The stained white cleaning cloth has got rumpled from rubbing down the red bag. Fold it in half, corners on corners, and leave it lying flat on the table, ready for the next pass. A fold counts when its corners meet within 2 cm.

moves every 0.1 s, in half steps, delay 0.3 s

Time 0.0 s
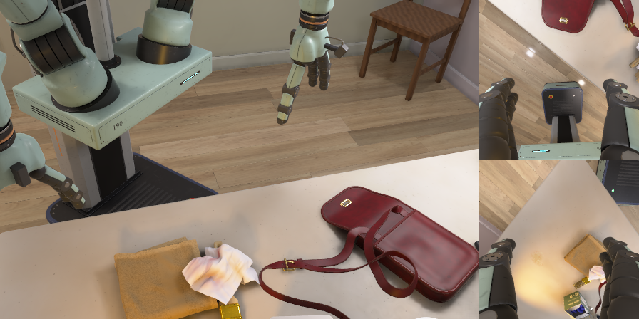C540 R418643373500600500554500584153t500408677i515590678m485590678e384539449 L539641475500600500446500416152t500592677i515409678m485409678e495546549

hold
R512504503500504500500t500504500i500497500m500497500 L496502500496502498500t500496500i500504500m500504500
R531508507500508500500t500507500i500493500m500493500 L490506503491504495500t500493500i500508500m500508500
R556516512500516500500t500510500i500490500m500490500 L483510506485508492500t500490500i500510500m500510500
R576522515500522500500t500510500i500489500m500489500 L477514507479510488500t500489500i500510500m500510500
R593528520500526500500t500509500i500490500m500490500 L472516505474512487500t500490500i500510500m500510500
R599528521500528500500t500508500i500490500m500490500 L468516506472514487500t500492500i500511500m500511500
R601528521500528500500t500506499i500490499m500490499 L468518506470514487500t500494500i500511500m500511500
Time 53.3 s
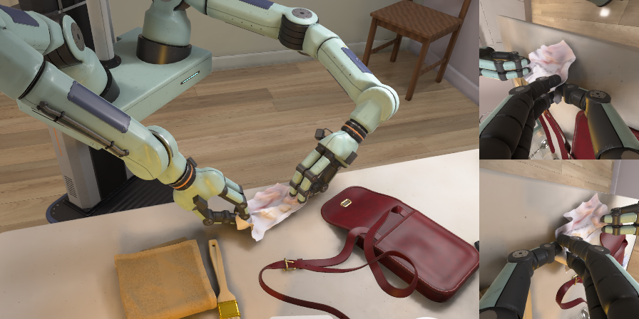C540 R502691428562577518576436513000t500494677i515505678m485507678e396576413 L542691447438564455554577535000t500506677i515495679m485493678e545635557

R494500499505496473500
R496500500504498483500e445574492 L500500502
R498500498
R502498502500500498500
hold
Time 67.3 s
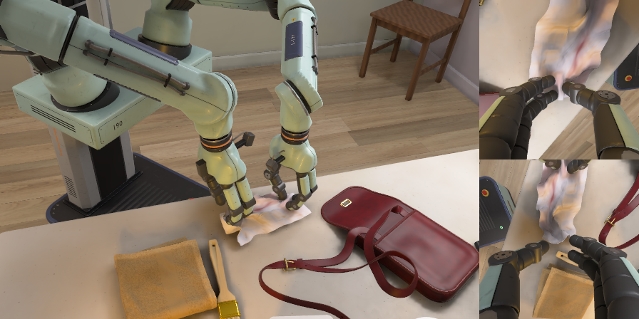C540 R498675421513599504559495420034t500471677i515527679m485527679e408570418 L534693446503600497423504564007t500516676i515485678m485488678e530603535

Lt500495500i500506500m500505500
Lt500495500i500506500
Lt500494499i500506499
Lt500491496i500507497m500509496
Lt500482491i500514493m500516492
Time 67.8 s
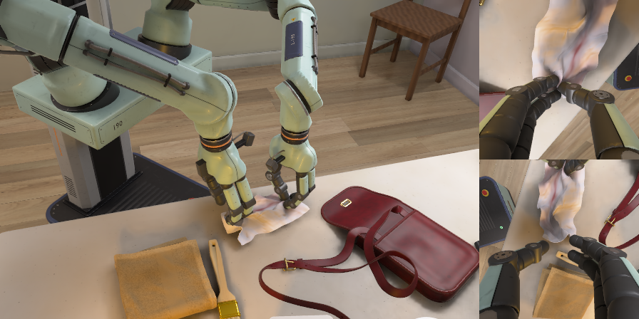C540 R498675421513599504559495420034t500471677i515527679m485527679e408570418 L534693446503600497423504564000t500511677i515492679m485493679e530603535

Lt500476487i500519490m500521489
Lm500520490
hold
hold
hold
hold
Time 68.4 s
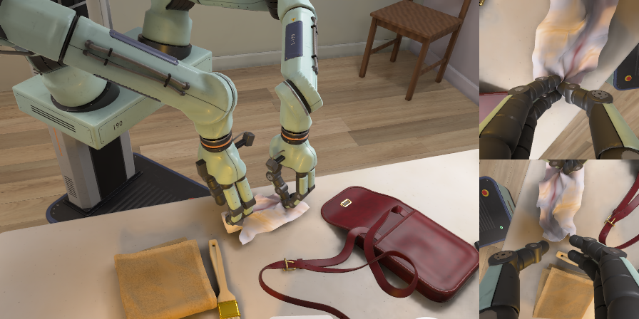C540 R498675421513599504559495420034t500471677i515527679m485527679e408570418 L534693446503600497423504564000t500508677i515494679m485494679e530603535

R502502502500502500500t500502500i500498500m500497500 L502500500496500496500
R507506505500504500500t500505500i500494500m500494500 L504500502491500493500
R511512509500506500500t500508500i500491500m500490500 L506498501487500489500
R515514510500506500500t500510500i500494500m500494500 L508496503484500486500
R515516510502506500500t500505500i500494499m500493499 L508496503482500484500
R515518510502508500500t500505500i500495500 L508496503482500484500e518486534
R515518510500508500500t500503499i500496499m500495499 L506496503482500484500e516490530
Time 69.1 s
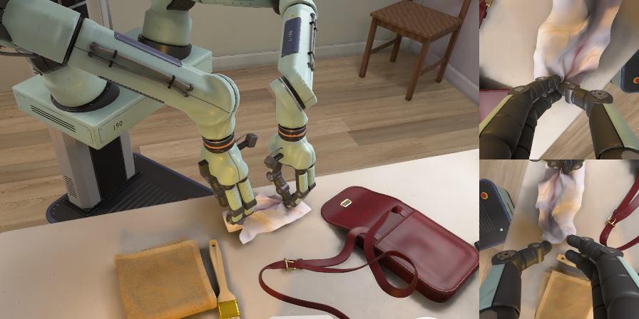C540 R500677422514599504557495418022t500476677i515521679m485521679e409570418 L535693446509599491424513563000t500508677i515494678m485495679e532601538

R515516510500506500500t500501500i500499500m500499500 L506496501482500484500
R513510509500504500500t500502499i500498499m500498499 L506496501486500487500
R509508507500504500500t500501500i500499500m500501500 L504498500489500491500
L502498500
Rm500501501 L502500502498500498500
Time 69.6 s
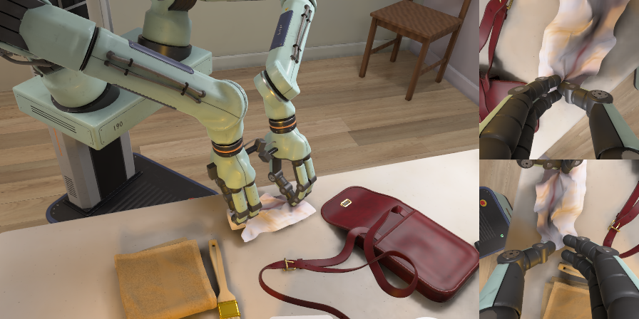C540 R504681424514599504552496414011t500482676i515516678m485515678e414573418 L538692447523594475427533560000t500508677i515495678m485495679e536597546

R500500500
hold
hold
hold
hold
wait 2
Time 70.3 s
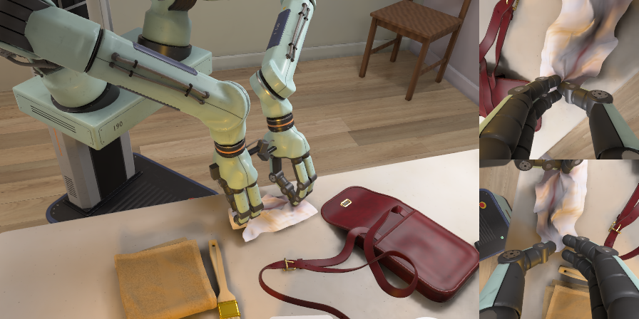C540 R505682425514599504551496414010t500483676i515515678m485516678e416574418 L538692447526593472428538558000t500508677i515495678m485495679e536596548

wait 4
R503504506502510498500t500498500i500502500m500502499
R503508512504518498500e497508494
R504512518508526497500i500502500m500501500
R506514519507530495500
R506518519506528497500
R504520516504520498500
R499522506502510500500
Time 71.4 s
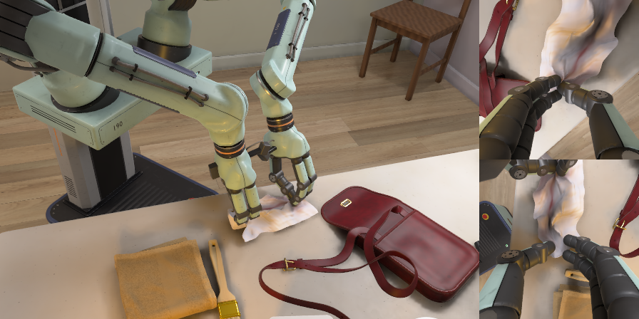C540 R505684428516599505538499407013t500482676i515517678m485517678e415575417 L538692447526593472428538558000t500508677i515495678m485495679e536596548

R494522501500502502500
R490520497498494504500
R487516493497486506500
R485510492495480509500
R485504490493476509500
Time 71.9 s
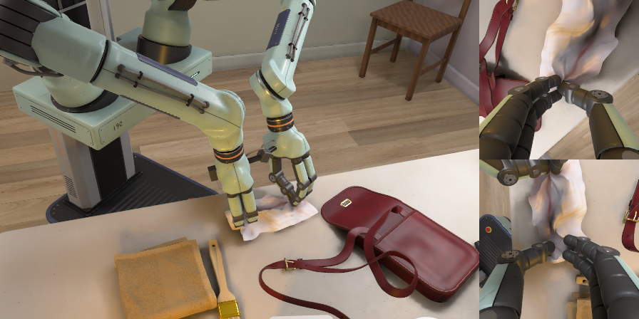C540 R506689430517598505526501403013t500481676i515517678m485517678e417577416 L538692447526593472428538558000t500508677i515495678m485495679e536596548

R483502490493472509500
R483502488495470509500
R483502488495470507500
R485502490495472507500e498500498
R487500493497478506500e498502496
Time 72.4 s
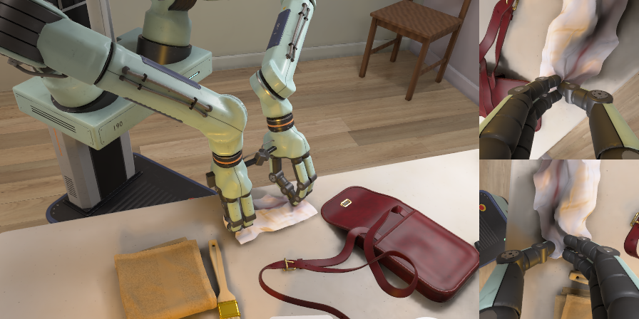C540 R501692428509600503546498411013t500481676i515517678m485517678e419577417 L538692447526593472428538558000t500508677i515495678m485495679e536596548

R491500493498484504500
hold
R498500498
hold
hold
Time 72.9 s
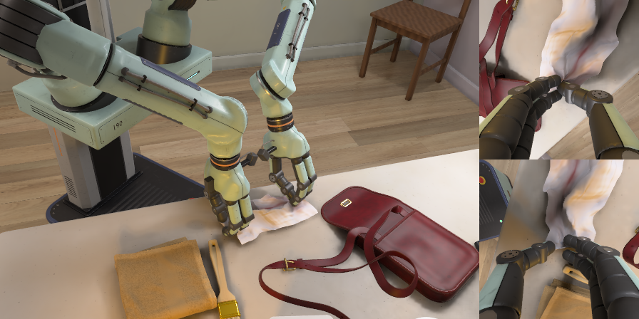C540 R498692425504600501562499422013t500481676i515517678m485517678e419578416 L538692447526593472428538558000t500508677i515495678m485495679e536596548

R500500502500498500500
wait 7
R500500498498510500500
R500500498498518502500
R500500498498528504500
R500502498498536504500
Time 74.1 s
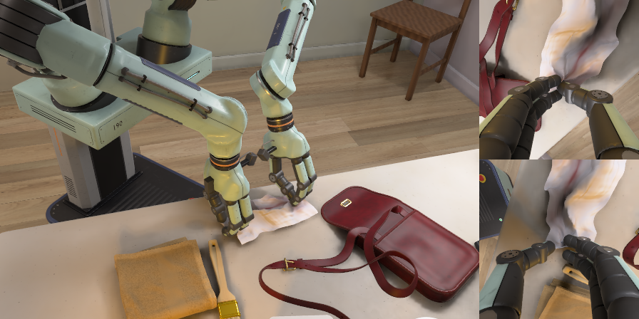C540 R497692425504600501564499423013t500481676i515517678m485517678e419578416 L538692447526593472428538558000t500508677i515495678m485495679e536596548

R498502498498542502500
R496500498498544500500
R496500498498544500500e498498500
R494500499500540500500
R494502499500532500500
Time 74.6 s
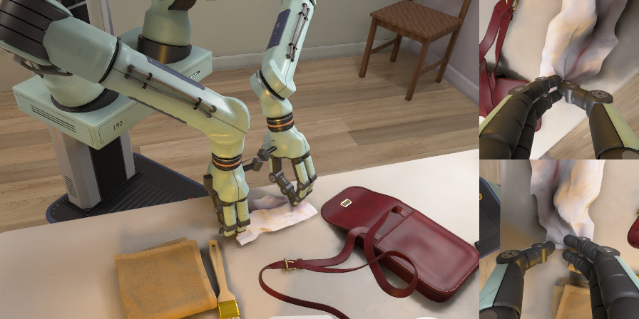C540 R497693425501600499541499409013t500481676i515517678m485517678e421576418 L538692447526593472428538558000t500508677i515495678m485496679e536596548

R496500498500524500500
R498500500500514500500
hold
hold
hold
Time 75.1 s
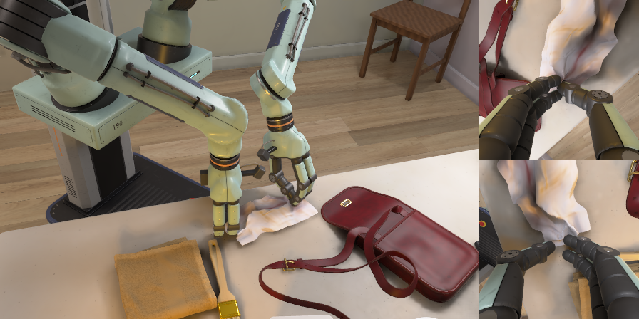C540 R496693424501600498512498401013t500481676i515517678m485517678e421576418 L538692447526593472428538558000t500508677i515495678m485496679e536596548

hold
R500494500500496500500t500496500i500504500m500504500
R500486500502492500500t500493500i500507500m500507500
R502478498502488500500t500492500i500508500m500508500
R506472497502482498500
R510470497502470496500
R514470496501462494500
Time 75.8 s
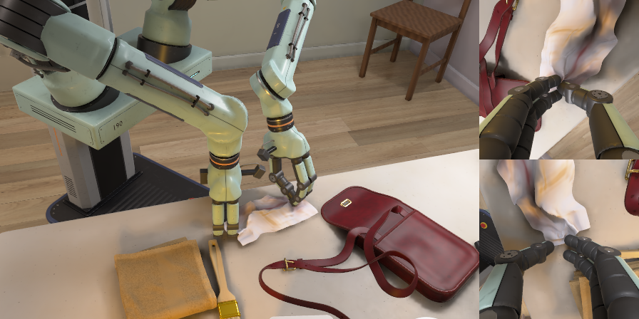C540 R496691424501600499510499401019t500478676i515520678m485520678e420575418 L538692447526593472428538558000t500508677i515495678m485496679e536596548

R517472494501456494500e485500496
R519474494501454492500e487504493
R515480494501462492500e487504495
R512484497499472494500e492502497
R506492499500484498500e496502498
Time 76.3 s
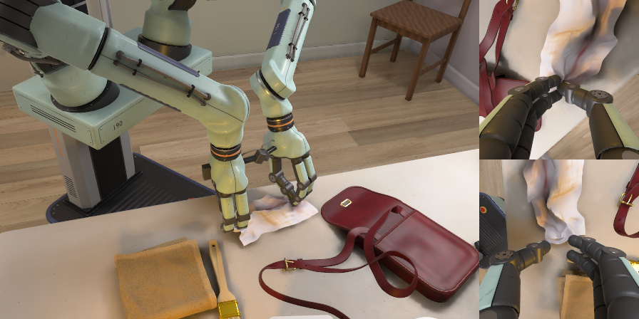C540 R499684423505600501537499407030t500473676i515525678m485525678e417573419 L538692447526593472428538558000t500508677i515495678m485496679e536596548

hold
R500500500
hold
R500500500
hold
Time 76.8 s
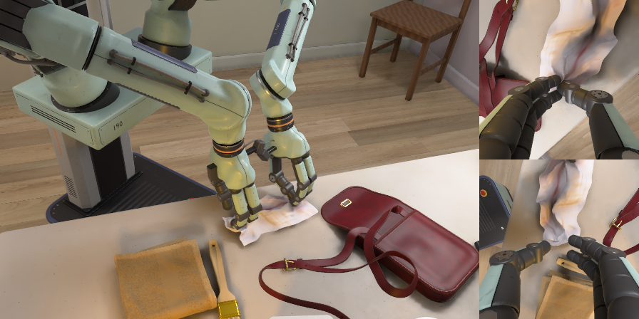C540 R501681422508600503557497418030t500473676i515525678m485525678e415573418 L538692447526593472428538558000t500508677i515495678m485496679e536596548

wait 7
R502506502498498500500t500499500i500501500m500501500 L500500500496500498500
R506512501496498500500t500495500i500505500m500505500 L498500502494500497500
R510520503496498502500 L500498502489500495500
R513524505496496502500 L498498502487502495500
R510526503494496503500 L500500500488502497500
R506524501 L500500502490500499500
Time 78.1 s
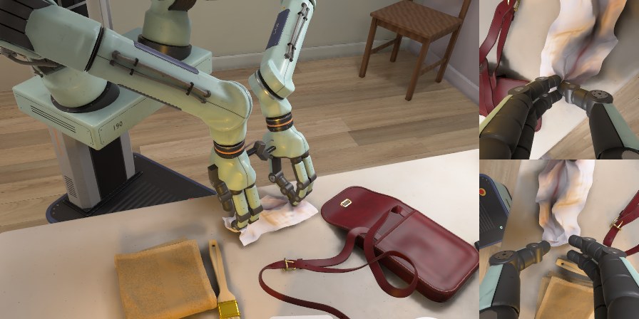C540 R502682422508600501557496418032t500472676i515526678m485527678e416574418 L538692447527592470428540557000t500508677i515495678m485496679e537596549

R504524502 L500498500494500499500
R500524500 L500498500
R500520500
R500518502
R500516502
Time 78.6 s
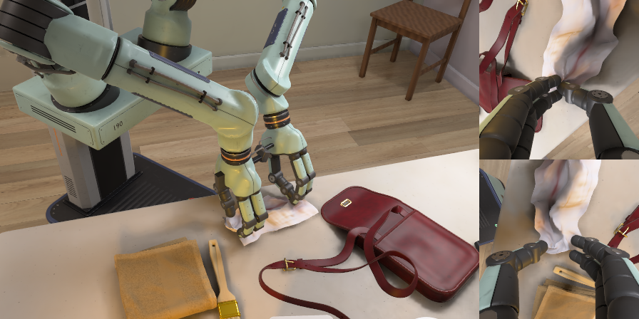C540 R504689423506600498559495419040t500468676i515530678m485530678e422577418 L538691447529588462430547554000t500509677i515495678m485496679e539596553

R500512500
hold
hold
hold
hold
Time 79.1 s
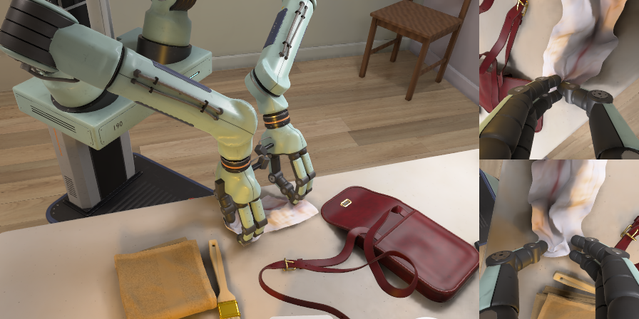C540 R504693423506600499559495419040t500468676i515530678m485530678e423579417 L538691447529588461430547554000t500509677i515495678m485496679e539596553

Rt500500501
hold
Rt500501501i500498500m500497500
Rt500504500i500495500m500494500
Rt500505500
Rt500505500i500495500m500494500
Rt500505500i500495500m500494500
Rt500505500i500495500m500494500
Rt500505500i500495500m500494500
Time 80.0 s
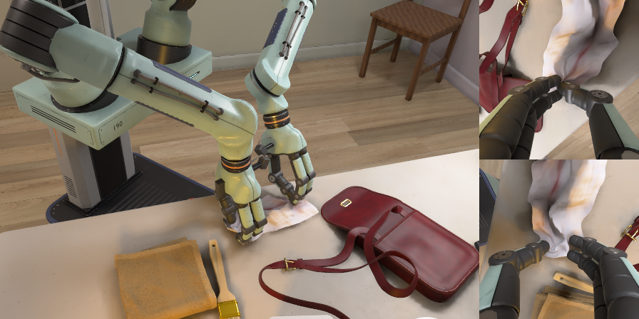C540 R504693423506600499559495419031t500472677i515526678m485525678e423580417 L538691447529588461430547554000t500509677i515495678m485496679e539596553

Rt500504500i500495500m500494500
Rt500504500i500495500m500494500
Rt500504500i500495500m500494500
Rt500504501i500495500m500494500
Rt500504501i500495500m500494500
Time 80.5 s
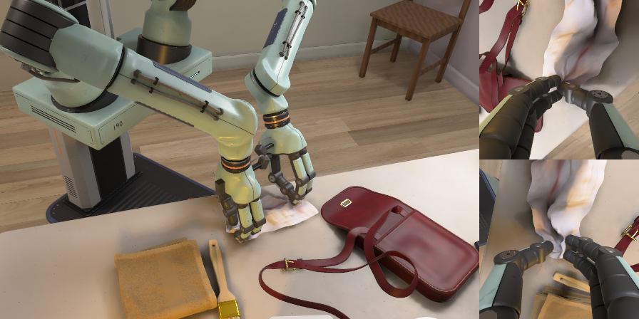C540 R504693423506600499559495419017t500479676i515519678m485517678e423580417 L538691447529588461430547554000t500509677i515495678m485496679e539596553

Rt500504500i500495500m500494499
Rt500505500i500495500m500494500
Rt500505500i500495500m500494500
Rt500504500i500495500m500495500
Rt500505500i500495500
